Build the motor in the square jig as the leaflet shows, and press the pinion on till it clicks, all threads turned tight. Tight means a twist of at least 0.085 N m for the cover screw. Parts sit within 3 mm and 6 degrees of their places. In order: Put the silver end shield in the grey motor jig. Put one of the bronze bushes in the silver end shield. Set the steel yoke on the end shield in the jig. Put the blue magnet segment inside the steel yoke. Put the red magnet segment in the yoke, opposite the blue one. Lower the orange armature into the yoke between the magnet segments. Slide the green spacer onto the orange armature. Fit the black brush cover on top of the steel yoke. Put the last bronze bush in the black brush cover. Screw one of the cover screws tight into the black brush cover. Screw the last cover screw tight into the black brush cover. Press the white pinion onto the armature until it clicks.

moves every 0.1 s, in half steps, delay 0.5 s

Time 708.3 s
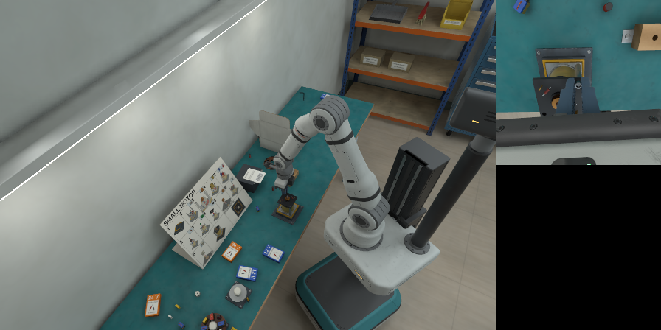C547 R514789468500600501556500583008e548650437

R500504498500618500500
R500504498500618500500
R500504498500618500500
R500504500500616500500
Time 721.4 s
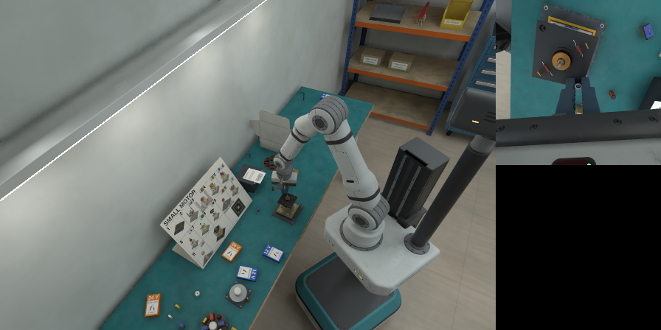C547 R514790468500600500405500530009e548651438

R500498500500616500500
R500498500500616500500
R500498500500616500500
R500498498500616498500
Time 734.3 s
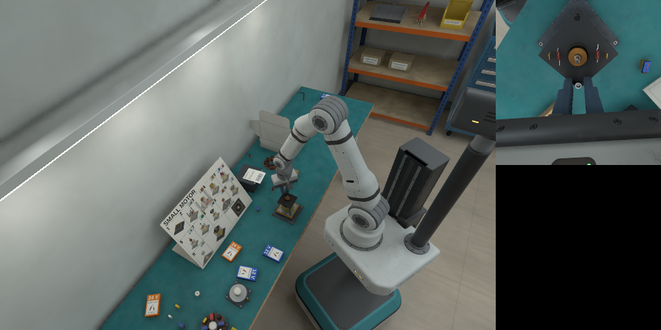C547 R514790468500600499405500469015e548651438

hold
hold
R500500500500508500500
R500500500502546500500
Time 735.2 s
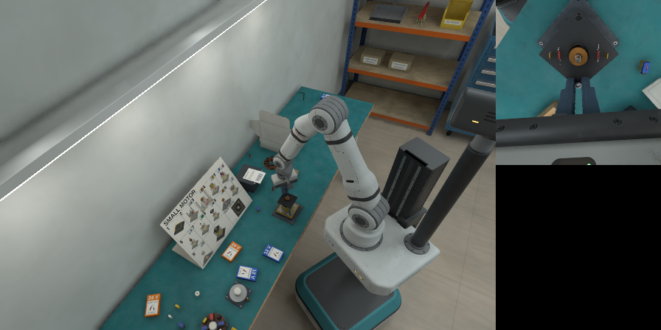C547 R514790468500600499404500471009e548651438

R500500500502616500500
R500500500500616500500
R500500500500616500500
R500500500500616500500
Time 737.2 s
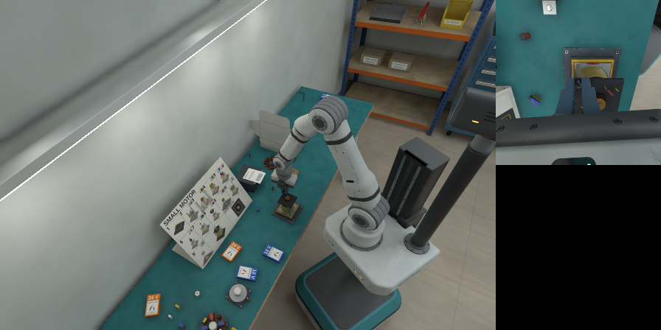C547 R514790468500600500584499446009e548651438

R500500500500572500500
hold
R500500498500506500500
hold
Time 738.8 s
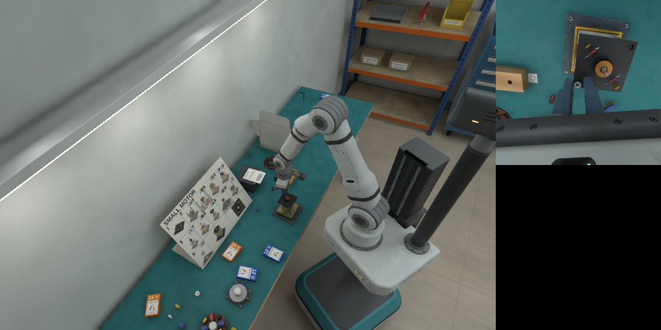C547 R514790468500600500465500406015e548651438

R503452510500490500500
R505464522500474500500
R508480531500460500503
R514492543500446500500
R517500550500438500500
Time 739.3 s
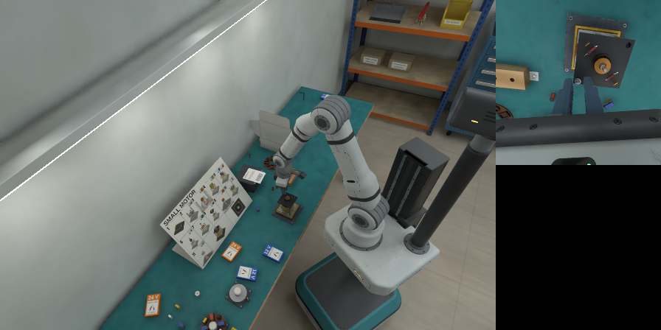C547 R514786468500600500465500406015e550649436

R517504552500432500500
R517508552500432498500
R517510552500432498500
R515510552500432500500
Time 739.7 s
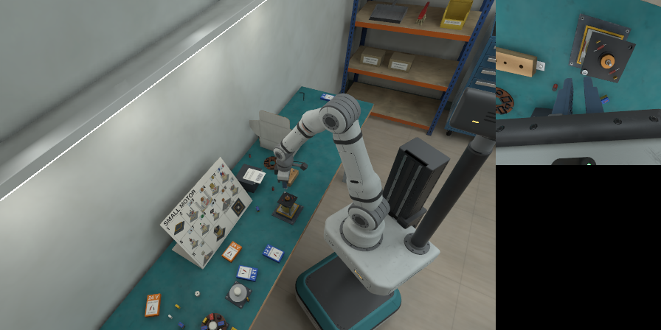C547 R515779472500600500482500402015e555646433

R517512552500432500500
R517514554500432500500
R517516552500432500500
R515516552500432500500
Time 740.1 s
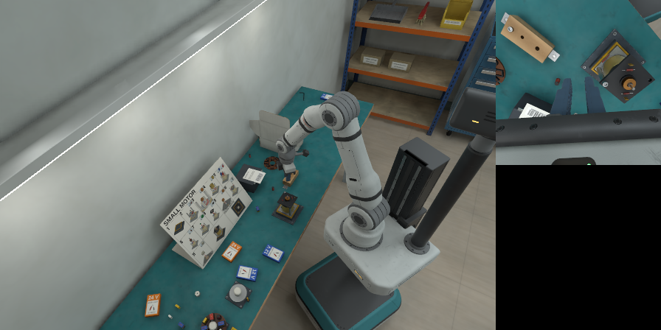C547 R518779482500600500528500404018e556648439

R517516552500432500500
R517518552500430500500
R517520552500430500500
R515522552500432500500
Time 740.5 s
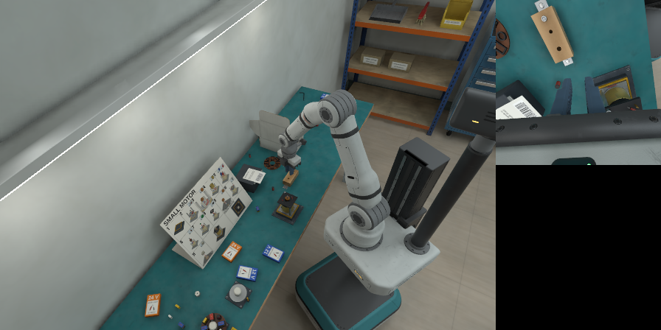C547 R522782493500600500570499428018e556651446

R515526548500438500500
R514528543500446500500
R510530529500460500500
R505526520502474500500
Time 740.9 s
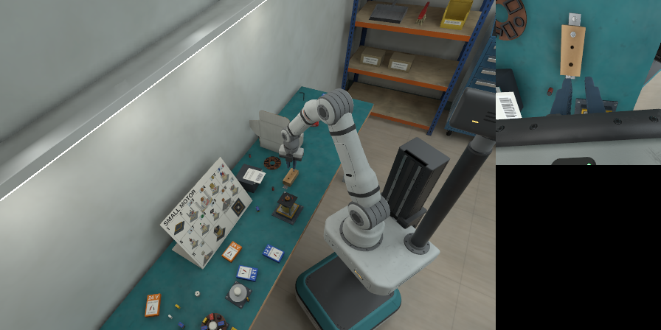C547 R525785504500600500595500470018e556655454

R501516508
R500506502
hold
hold
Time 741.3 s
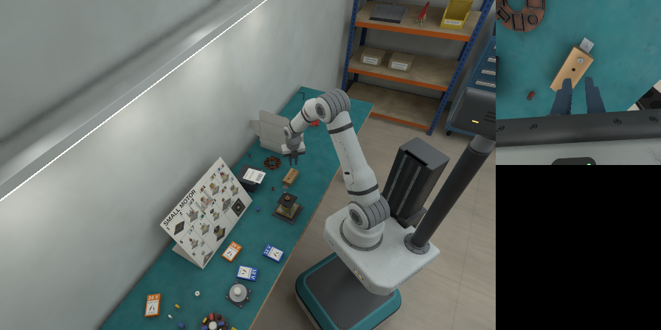C547 R528791514500600500599500514018e556661462

R500514500500500502500
R500530500
R500546498
R500554498
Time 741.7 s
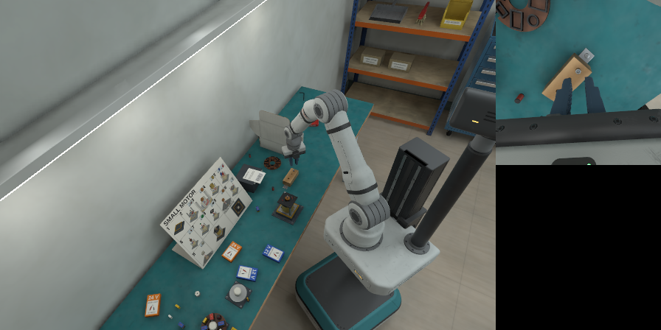C547 R529794517501600500597499525018e555664465

R500548498
R500534500
R500516500
hold
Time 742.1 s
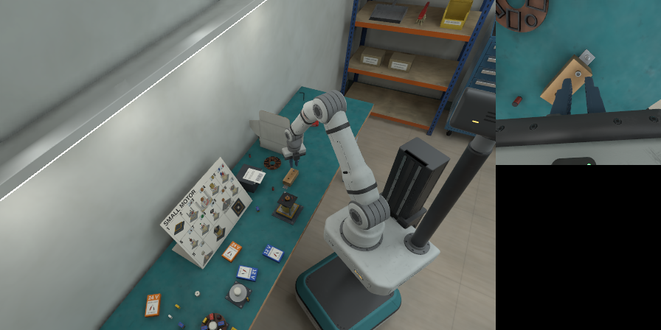C547 R529798517500600501597500525018e555665466

hold
R500498500498500500482
hold
R500500500
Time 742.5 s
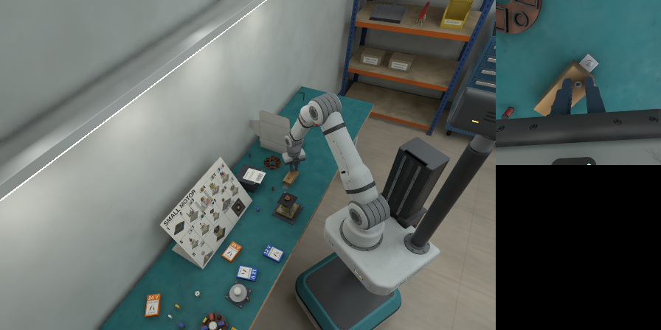C547 R529807517500600500597500525018e552671471

hold
hold
hold
hold
hold
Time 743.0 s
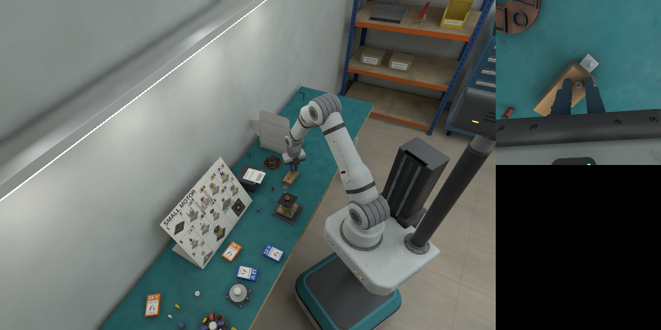C547 R529807517500600500597500525013e552671472

R500482500
R500460498500498500500
R501432490500490500500
R503418477500478500500
R505420459500460500500
R504434443500444500500
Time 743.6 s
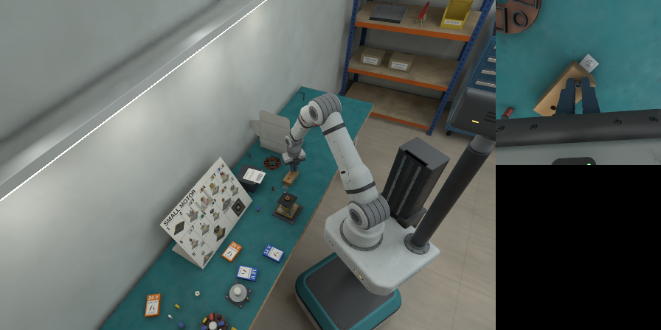C547 R529807517500600500597500525009e552671472

R505458433500434500500
R505474431498432500500
R505486431498432500500
R505490433498432500500
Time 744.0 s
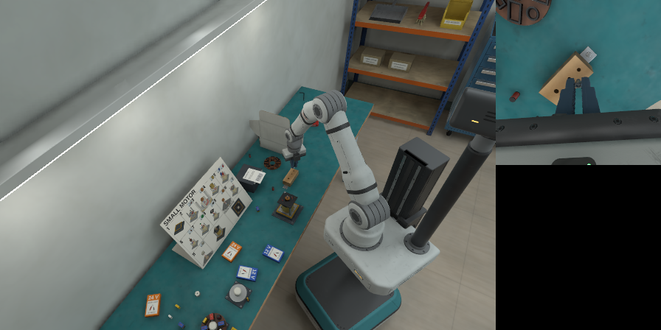C547 R529795515500600500595500532009e555663464

R503494435500430500500
R502494439500430500500
R500492441500432500500
R500492443500432500500
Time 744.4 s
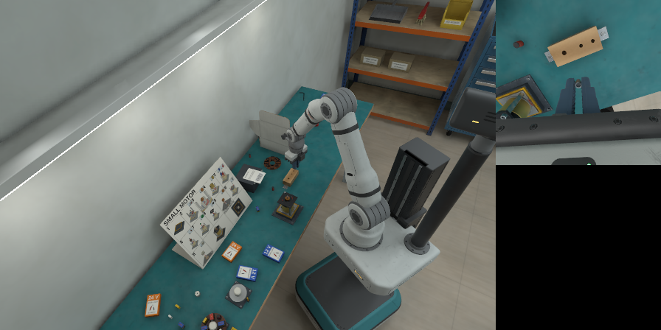C547 R530785502499600500572500570009e559653452

R498492444498430500500
R497492448498430500500
R496492452500432500500
R496492452500432500500
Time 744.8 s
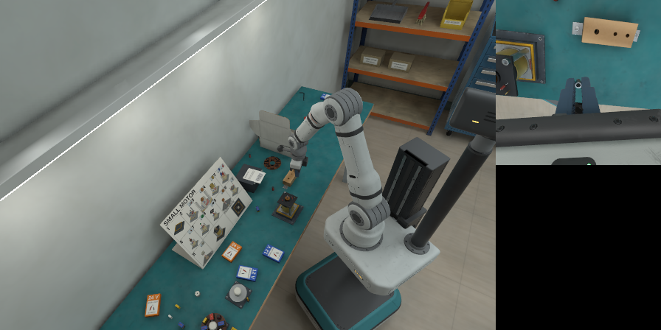C547 R531784488500600500529500596009e560649444

R494492454500432500500
R492492457498432500500
R488494459498430500500
R486494459500430500500
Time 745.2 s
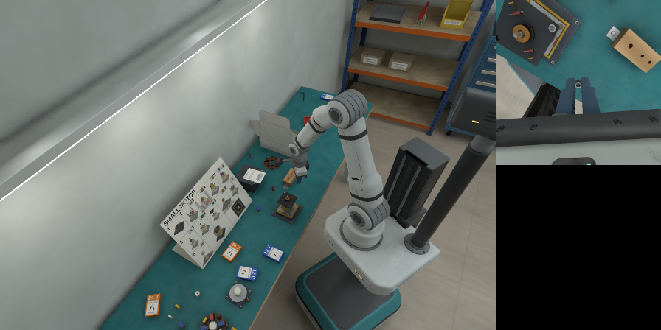C547 R531782477500600499480501598009e561646437

R485492462500432500500
R483492464500432500500
R479492466498432500500
R477494467498430500500
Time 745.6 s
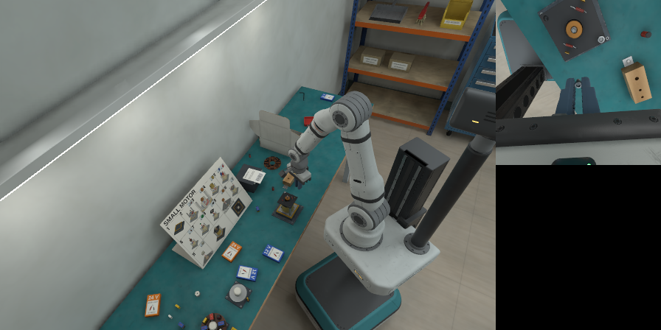C547 R529781467500600500436500577009e562643430

R475494467500430500500
R475498467500432500500
R478504471498438500500
R481512476498446500500
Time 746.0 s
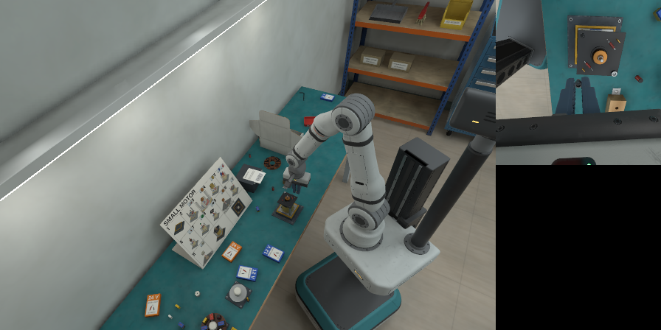C547 R526779459500600500407500537009e562642426

R486520484500462502500
R492522489500478502500
R497516494500490500500
hold
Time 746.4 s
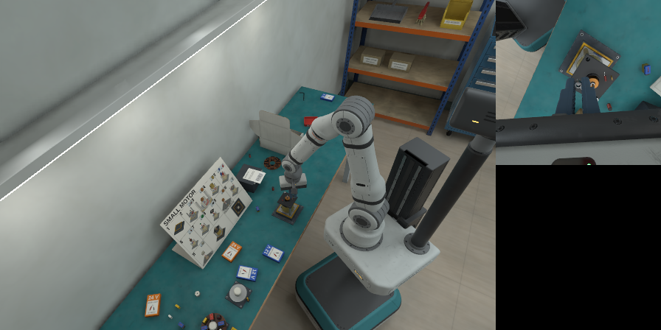C547 R521778452501600500401501488009e561642422

hold
hold
R500512500500500502500
R498524500
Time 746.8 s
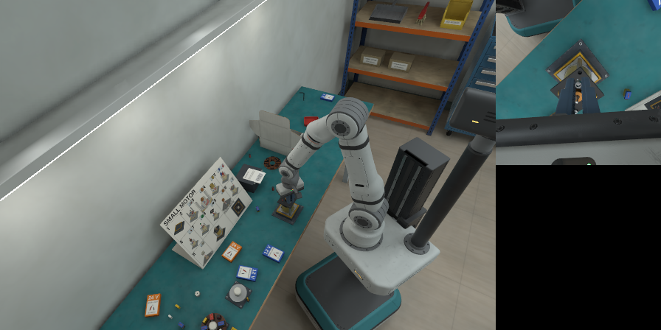C547 R518782448500600500409500460009e557643423

R498530500500500502500
R498524500
R502514500
hold
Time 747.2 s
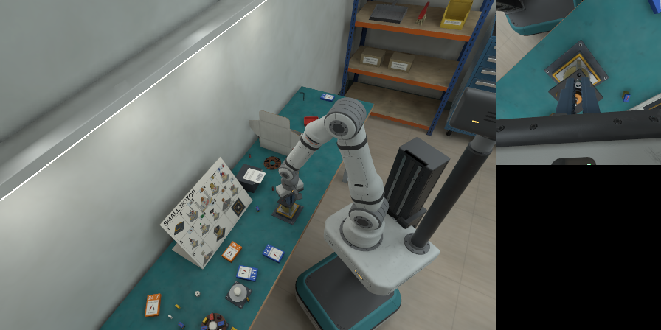C547 R518782448500600500409501458009e556643423

hold
R500500500
hold
R500506500
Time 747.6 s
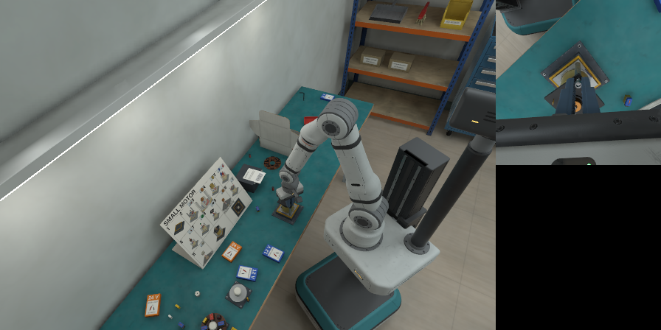C547 R518788448499600500409500458009e552645426

R500510500
hold
R498504500500508500500
R498504500500546500500
R498504500500588500500
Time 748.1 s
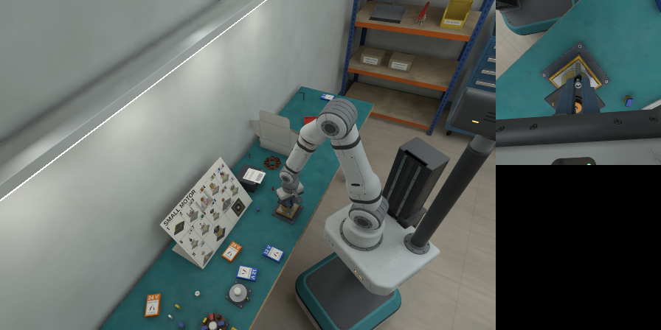C547 R518788448499600500409500458009e551646427

R500504500500610500500
R500504500500616500500
R500504500500616500500
R500504500500616500500
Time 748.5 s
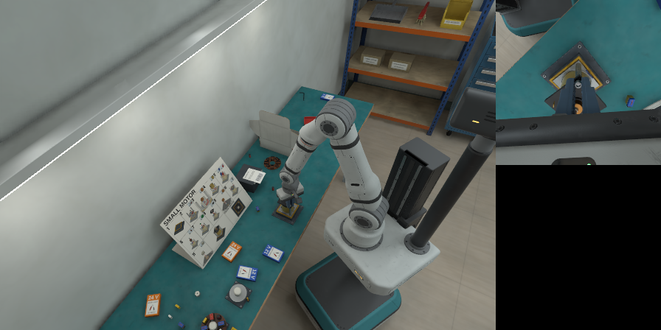C547 R518789448499600500407500463009e551646427

R500504498500618500500
R500504498500618500500
R500504498500616500500
R500504498500616500500
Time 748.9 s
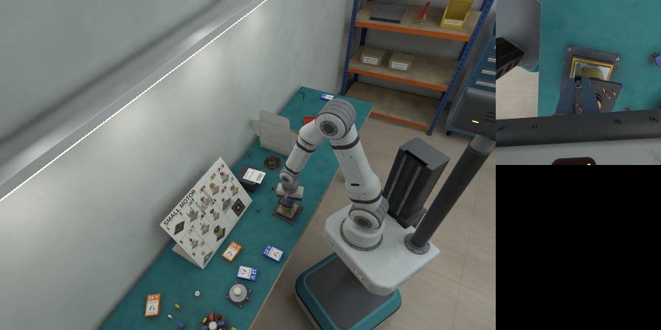C547 R518789448500600500408499538009e551646427

R498504498500618500500
R498504498500618500500
R498504498500616500500
R498504498500616500500
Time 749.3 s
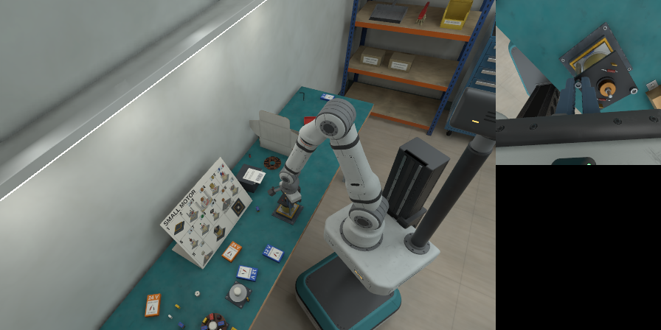C547 R518789448500600501465499594009e551646427

R498504498500616500500
R498504498500618500500
R498504498500618500500
R498504498500616500500
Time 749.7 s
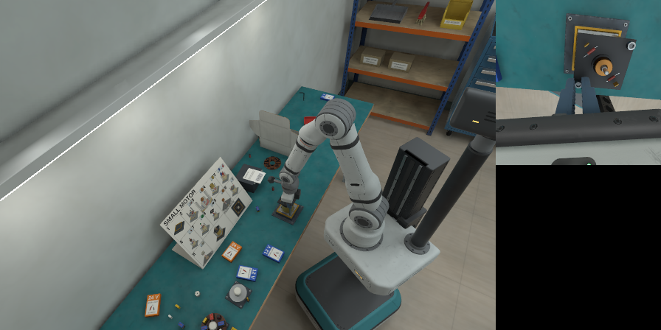C547 R518789448500600500546499589009e550646427

R498504500500616500500
R498504500500616500500
R498504500500618500500
R498504500500618500500
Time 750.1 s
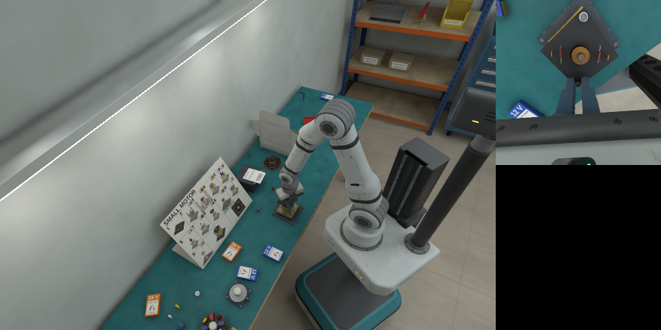C547 R518789448500600500596500526009e550646427

R498504500500618500500
R498504500502616500500
R498504500502616500500
R498504500500610500500
